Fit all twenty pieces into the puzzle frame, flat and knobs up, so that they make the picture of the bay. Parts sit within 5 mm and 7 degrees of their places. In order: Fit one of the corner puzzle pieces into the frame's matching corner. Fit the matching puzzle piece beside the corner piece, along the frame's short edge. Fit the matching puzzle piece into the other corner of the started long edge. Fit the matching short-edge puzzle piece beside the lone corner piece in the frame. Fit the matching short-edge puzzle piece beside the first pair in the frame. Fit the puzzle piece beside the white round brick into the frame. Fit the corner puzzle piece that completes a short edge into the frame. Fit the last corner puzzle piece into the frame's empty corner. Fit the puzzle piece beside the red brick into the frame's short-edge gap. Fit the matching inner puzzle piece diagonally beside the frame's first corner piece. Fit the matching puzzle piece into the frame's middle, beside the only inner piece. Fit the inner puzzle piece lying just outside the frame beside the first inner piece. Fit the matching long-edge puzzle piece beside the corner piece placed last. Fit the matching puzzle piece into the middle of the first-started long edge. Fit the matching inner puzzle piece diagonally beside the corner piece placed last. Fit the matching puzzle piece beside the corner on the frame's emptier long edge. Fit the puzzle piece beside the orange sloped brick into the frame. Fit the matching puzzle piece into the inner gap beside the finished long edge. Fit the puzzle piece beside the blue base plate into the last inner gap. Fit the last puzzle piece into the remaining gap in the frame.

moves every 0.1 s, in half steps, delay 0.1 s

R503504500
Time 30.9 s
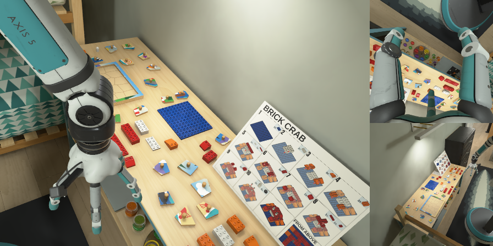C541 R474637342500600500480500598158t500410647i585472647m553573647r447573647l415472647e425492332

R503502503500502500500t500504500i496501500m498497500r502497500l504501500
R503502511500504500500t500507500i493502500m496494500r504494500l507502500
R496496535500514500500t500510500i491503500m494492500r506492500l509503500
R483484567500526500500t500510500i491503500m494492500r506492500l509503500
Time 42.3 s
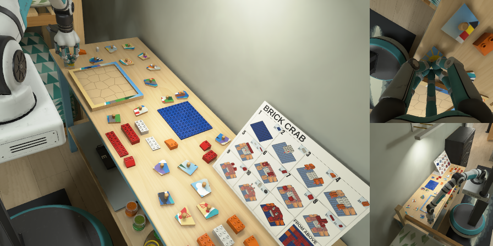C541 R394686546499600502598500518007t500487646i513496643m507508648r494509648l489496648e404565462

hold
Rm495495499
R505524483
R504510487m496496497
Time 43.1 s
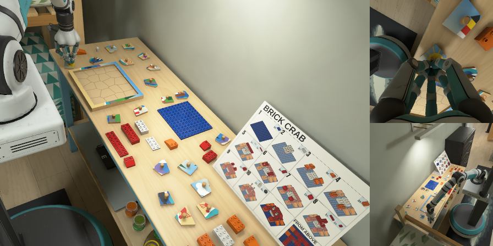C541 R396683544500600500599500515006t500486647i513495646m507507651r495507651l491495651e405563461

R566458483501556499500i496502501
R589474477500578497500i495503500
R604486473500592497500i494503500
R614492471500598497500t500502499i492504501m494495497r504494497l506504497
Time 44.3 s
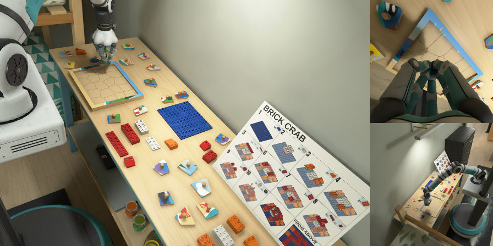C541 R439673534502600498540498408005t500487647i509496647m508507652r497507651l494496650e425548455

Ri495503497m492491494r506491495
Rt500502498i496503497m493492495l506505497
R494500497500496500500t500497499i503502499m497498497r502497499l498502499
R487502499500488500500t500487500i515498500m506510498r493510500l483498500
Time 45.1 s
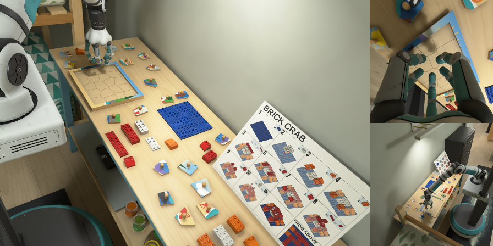C541 R430673534502600499564498423042t500468646i529491646m519522647r487521648l470491648e422548455

R411508506499416501500l499499498
R414510506499416501500m500501500r498502500l500499500
R424512504497426503500t500501500i499500500m499501500l501500500
R438512501497440503500
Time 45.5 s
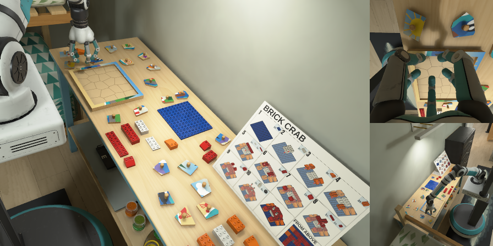C541 R412675536502600499597498475050t500466646i532490646m521526646r483526647l467490646e413550457

R460508501499462501500r499500500
R482504499501482501500m499500500
R494502497501494501500r499500500l501500500
hold
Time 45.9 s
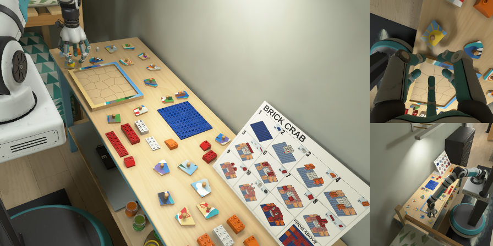C541 R404677536501600498600499499049t500467646i531490646m520527646r481526647l468490646e409552457

R499502499500500500500
hold
R499502499i499500500m499499500r501498500l501500500
R489504506t500504500i496501500m497497500r503495500l504501500
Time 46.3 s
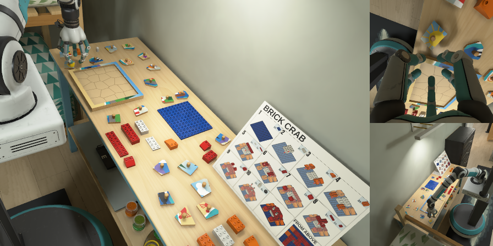C541 R404677537501600498600499500049t500467646i531490646m520526646r481526647l469490646e409552458

R476510516m497497500
R462524525t500504500i496501500m497496500r503495499l504501500
R457534528t500504500i496501500m497496500r503495499l504501500
R464540523t500504500i496501500m497496500r503496500l504501500
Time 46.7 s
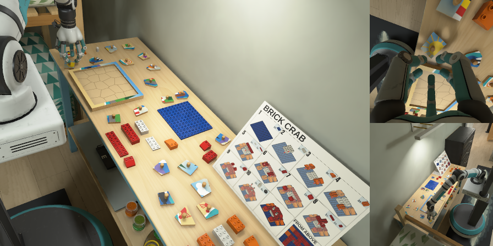C541 R398680541501600498600499499039t500472646i527491646m516523646r484521646l473491646e406557460

R478542514t500504500i496502500m497496500r503497500l504502500
R490540504t500504500i496502500m497496500r503497500l504502500
R496534499t500504500i496502500m497496500r503496500l504502500
R499524499t500504500i495501500m497496500l504501500
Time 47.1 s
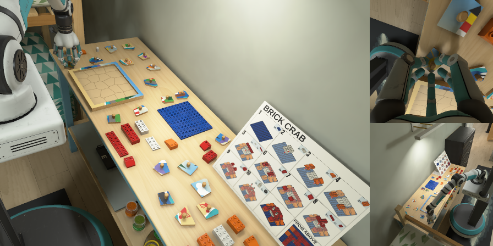C541 R394689544501600498600499499028t500477646i523493647m513518647r488517646l477493646e403567463

R500516497t500504500i495501500m497496500r503496500l505501500
R500514494t500504500i496501500m498496500r503496500l505501500
Rt500504500i496501500m498496500r503496500l505501500
Rt500504500i501500500m498496500r503496500l504501500
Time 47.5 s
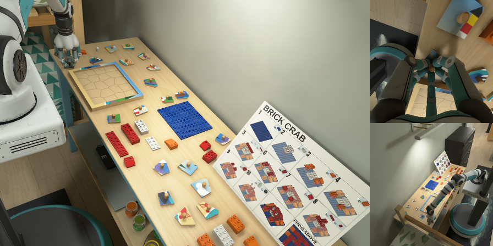C541 R394690544501600499600499499017t500482646i517494646m509514646r491512646l483494646e403569463

Rt500504500m498496500r503496500l504501500
R501514493t500504500m498496500r503496500l504501500
Rt500498500m501501500r503496500l504502500
Rt500498500r503495501l505502500
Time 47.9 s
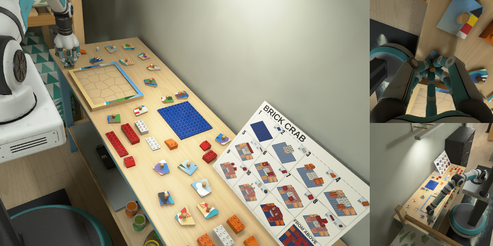C541 R394690544501600499600499499009t500486646i518494646m508510647r494508647l487495647e403569463

Rr504495502l505502500
R501512496r500499501l505503500
R500500497r498502499l507504501
R500482497t500502499i497501499m498498498r502497498l508505499
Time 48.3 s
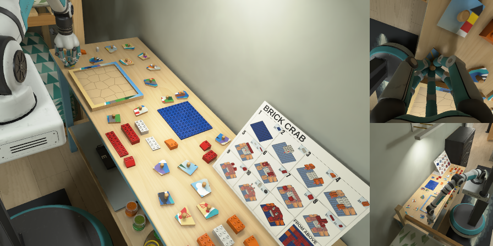C541 R394690544501600498600499499010t500483647i520494647m510512647r497506648l490495649e403569463

R506452497501504501500t500506497i491502496m494493495r506490495l510505492
R514430494501512501500t500509495i487504493m491489492r509485491l514506487
R539432488500532500500t500507497i490503495m493492495r507487493l511506490
R565450482499552499500l510505492
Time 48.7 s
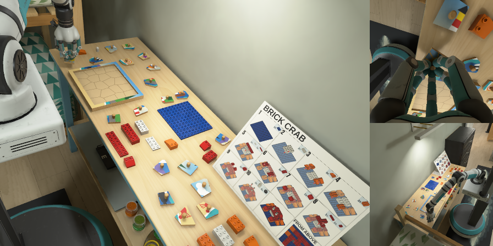C541 R396679544500600498600500492006t500486645i518494646m508509645r498506648l493496647e404562461

R590470479500572497500t500505497
R604484476500584497500t500506497m493493495r508487491l511506492
R613492473500590500500t500507496i489504494m492492494r509486490l512506492
R611494474500590500500t500508496i487504493m491491493r510485489l514507491
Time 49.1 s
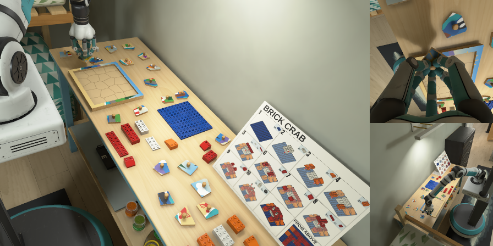C541 R416673539500600498581498441006t500486645i518494646m508509645r498505649l493496647e413553458

R596494476500578497500t500509495m491490492r510484488l514507490
R575494480500562497500
R546498487499540499500
R524498493500520500500
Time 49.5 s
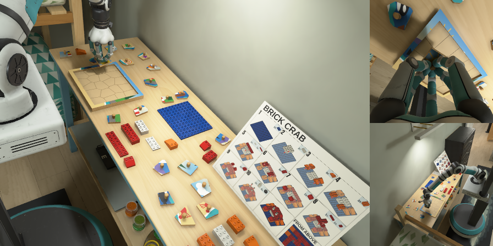C541 R436672534500600498537498407005t500486645i517494646m508509645r498505649l493496646e425549455

R508500497t500507497i489504494m492492494r508486490l512506492
R501500499501502499500t500505497i491503495m494494495r507488492l510505493
hold
Rt500505497
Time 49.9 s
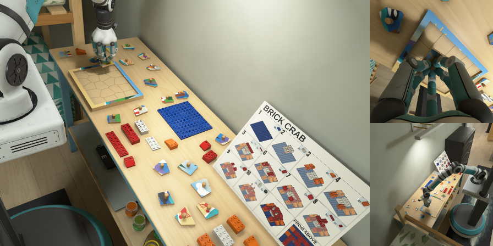C541 R437672534500600498534498406006t500486645i518495646m508509645r498506649l493496646e425549455

hold
R502506507500504500500
R503514520499508501500
R508526532499512501500
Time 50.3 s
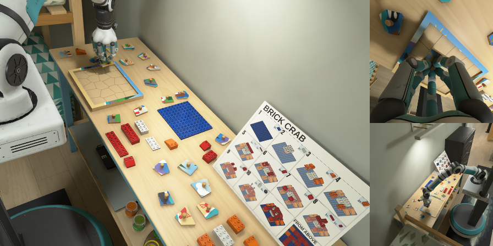C541 R438672536500600498532498405006t500485645i518495646m509509645r498506649l493496646e425550455

R509536539500516503500
R506542534500516503500
R505544524501512501500
R502538513
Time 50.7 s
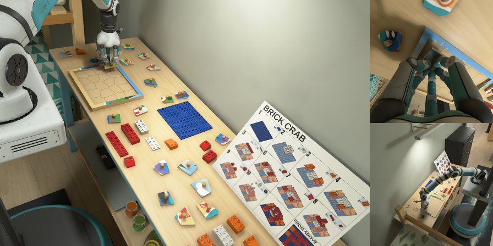C541 R439680544498600497521497402006t500485645i518495646m509509645r498506649l493496646e427562460

R500532503
R500524497
R500518497
R499514499
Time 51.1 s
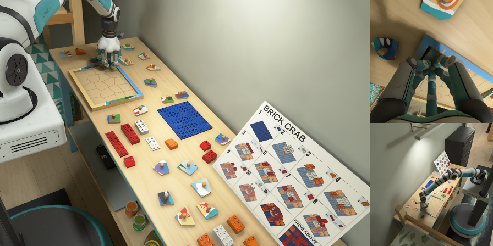C541 R440687545498600498520498402006t500486645i518495645m508509645r498505649l493496646e427569462

R500512500
R499514501t500507497i489504495m492492495r508486491l512506492
R499514501t500508496i488504493m492491493r509485489l513507490
R500514500i487504493m491490493r510484488l514507490
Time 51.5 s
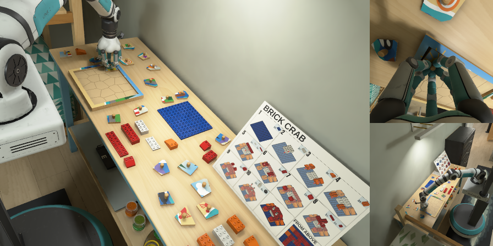C541 R440687546498600498520498402006t500486645i518495646m508509645r498506649l493496646e427570463

hold
Rt500508496r510484489
hold
hold
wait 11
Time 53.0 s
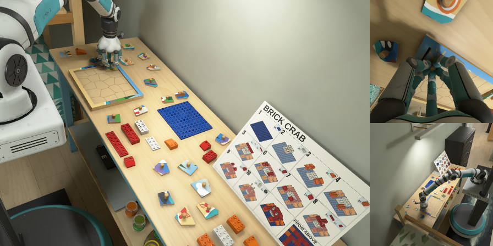C541 R440687546498600498520498402005t500486645i517495645m508508645r498505649l493496646e427570463

hold
hold
Ri488504494r511484488
hold
hold
hold
hold
hold
hold
hold
hold
hold
hold
hold
hold
hold
Rr511483487
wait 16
R499508496500498500500
R499502499500496500500
R497502500500494500500r510484489
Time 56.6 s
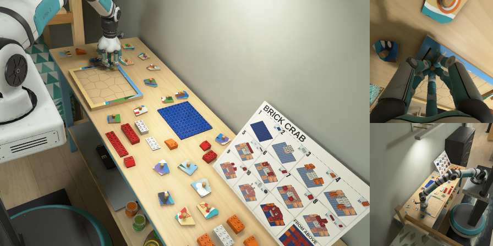C541 R440687546498600498521498402005t500486645i518495646m508508645r498505649l493496646e427570463

R499502501500494500500
hold
hold
hold
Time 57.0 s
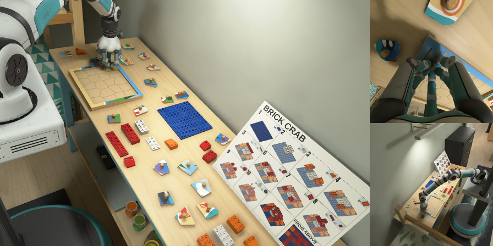C541 R440687547498600498524498403005t500486645i518495646m508509645r498505649l493496646e427571463

Rt500504498i494502497m495495496r505492494l507503495
R500500497t500501500i499500500m499500500r500499500l501500500
Rt500499500i501500500m500501500r499501498l499500500
hold
Rt500499499i501500499m500500499r500501497l500500499
Rm501501499r500501498l499500499
Rt500496500i505498500m503503500r497503499l496499499
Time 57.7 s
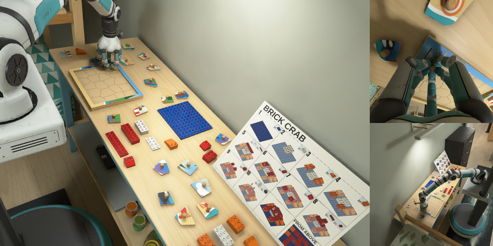C541 R440687547498600497524498403010t500484645i519494645m510511646r496508647l491495646e427571463

Rt500491501i508497501m504507501r493508500l489497500
R499496499t500488501i511496501m506510501r490512500l484496501
R499488499t500488501i512496501m506511501r488515500l484496501
R500472497t500491500i509497500m506510500r491512500l488497500
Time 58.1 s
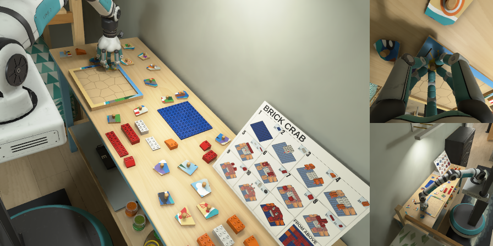C541 R440686547498600498524498403026t500475646i526492646m513517646r490515647l482493646e427570463

R503454494t500496500i505498500m504506500l493498500
R515444484500498500500i501499500r497503500
R532442470500496500500i499500500
R556456448500494500500i498501500
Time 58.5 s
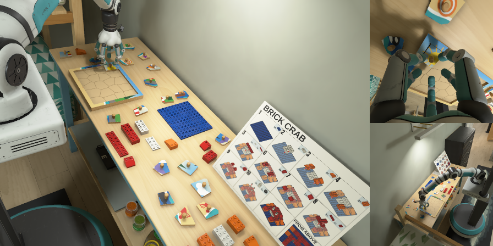C541 R441678546498600498524498403048t500467646i534489646m519525646r482526647l470490646e428563461

R577470430500492500500i498501500
R592482417500488500500i497501500
R596484412499488499500
R598486411499488499500
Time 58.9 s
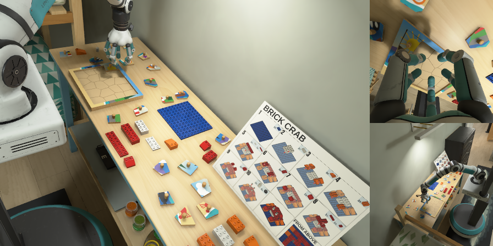C541 R456670532498600498531499405049t500467646i532490646m519526646r481526646l470490646e435549453

R596486412500488500500
R599486412500488500500
R599486412500488497500
R599486412500490497500
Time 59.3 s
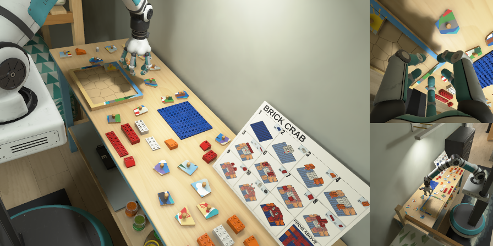C541 R477667513498600498539499408049t500467646i531490646m519526646r481526646l470490646e445540444

R598486414500490500500
R599486415500488500500
R599488415499488499500
R602488415499488499500
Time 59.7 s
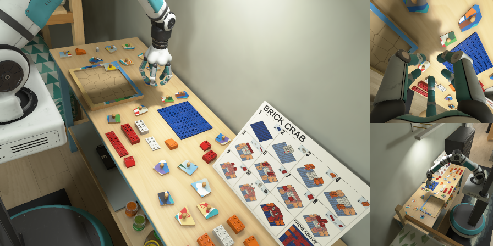C541 R502663492499600498548499412049t500467646i531490646m519526646r481526646l470490646e457535431

R602486415501488499500
R602486418501490499500
R602486418500490500500
R603488419499488499500
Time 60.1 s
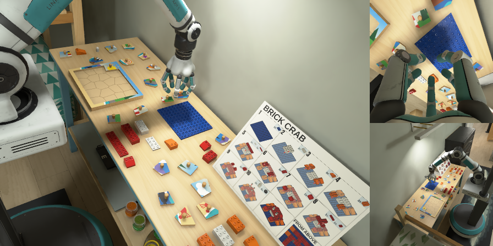C541 R521660476499600499554500416049t500467646i531490646m519526646r481526646l470490646e464534424

R605486421500488497500
R605486423501488499500
R606486425500488500500
R611488432500490500500
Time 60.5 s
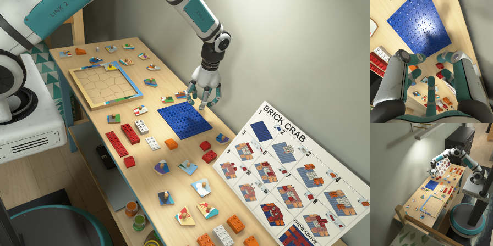C541 R544657459500600499561500421049t500467646i531490646m519526646r481526646l470490646e474537415

R609488442500490497500
R594490472500490497500
R572490500500492500500
R540494516500496500500
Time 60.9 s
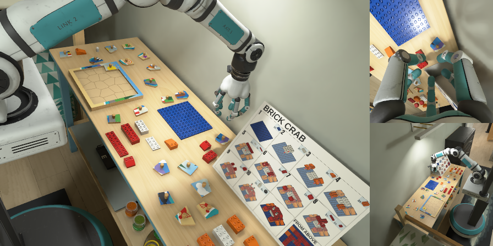C541 R567654448500600500567500426049t500467646i531490646m519526646r481526646l470490646e484547410

R512498517500498497500
R499500510
hold
hold
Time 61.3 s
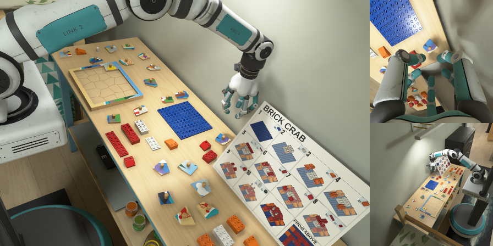C541 R572654451500600499569499428049t500467646i531490646m519526646r481526646l470490646e486553411

hold
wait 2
R496502499
hold
hold
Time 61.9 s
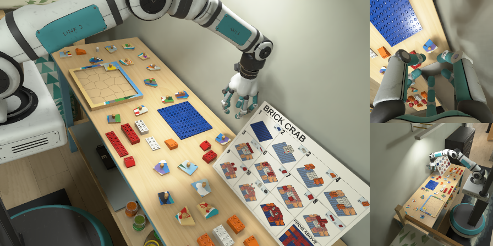C541 R572654451500600499569499428049t500467646i531490646m519526646r481526646l470490646e486553412

R499500499
hold
R499506499t500503500i498501500m498498500r502497500l503501500
R497518497t500505500i496501500m497497500r503496500l504502500
R494540494501498501500l504502500
R494566494t500505500i496501500m497497500r503496500l504502500
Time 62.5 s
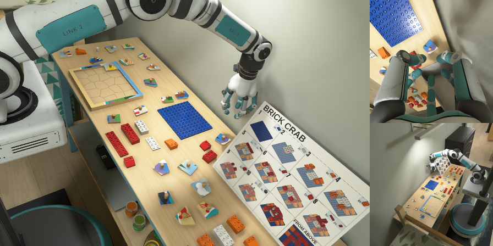C541 R572655451500600499569499428044t500470646i529491646m518524646r482524647l472490646e487553412

R494588494t500505500i496501500m498497500r503496500l504502500
R494598497t500505500i496501500m498497500r503496500l504501500
R497596497t500505500i496501500m498496500r503496500l505501500
R497588497t500505500i496501500m498497500r503496500l505501500
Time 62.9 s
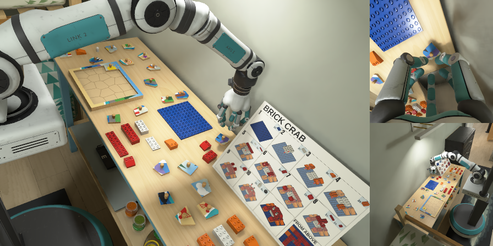C541 R570675451499600500570500428032t500477646i524492646m515521646r486519647l477493647e491565413

R499570499t500505500i496501500m497497500r503496500l505502500
R499550499t500505500i496502500m497497500r503496500l505502500
R500528500t500505500i496502500m497496500r503496500l505502500
R499512499t500505500i496502500m498496500r503496500l505502500
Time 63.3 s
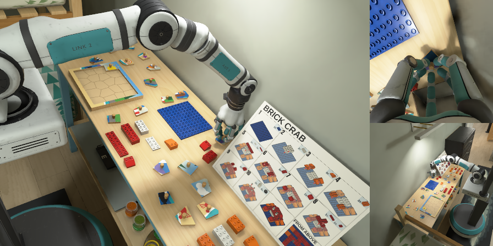C541 R570688450500600500570500428023t500482647i520493646m512518646r489515647l482494647e492572414

R499502499t500505500i495501500m497496500r503495500l505502500
Rt500505500i495501500m497496500r504495500l505502500
Rt500505500i495501500m497496500r504495500l506502500
Rt500500499i495502500m497496500r501499499l506502500
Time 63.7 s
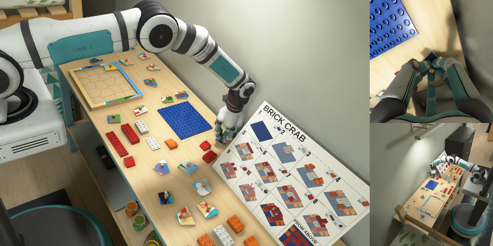C541 R570689450500600500570500428011t500488647i514495647m509513647r492511648l488496647e493573414

Rt500499499i495502500m500499500
Rt500506497i495502497m497496497r505493495l506502496
Rt500510495i490503493m493491493r509487492l512504491
R499492499t500511495i489504492m493490493r509487492l513504491
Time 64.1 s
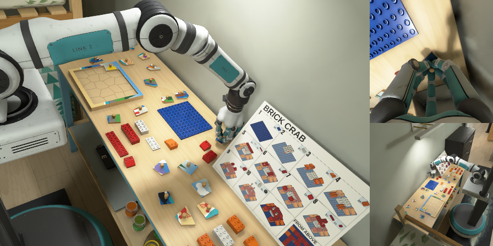C541 R570689450500600500570500428009t500489647i513496648m508512647r493510647l489497648e493573414

R499476499
R499454501
R493436507500498500500r509488492
R481434526500492500500l511504493
